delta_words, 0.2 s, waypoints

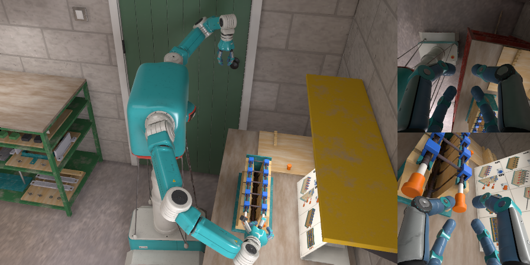R 258 1140 857, 41 37 84, 88 7 -46, 35, tips 0 -25 123, 24 0 123, 0 24 123, -25 0 123. L 149 874 1690, 0 100 0, 71 0 70, 34, tips 0 23 123, 24 0 123, 0 -24 123, -24 0 124. Base. Camera 1287, 1 62 78, 100 -1 0

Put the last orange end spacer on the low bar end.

R right 7 up 27 away 9 tipnear 3 ccw 5 tipright 6 close 1t500500500i499500500m500501500r500500500 L right 0 close 1t500500500i500500500m500499500r500500500 B500500500
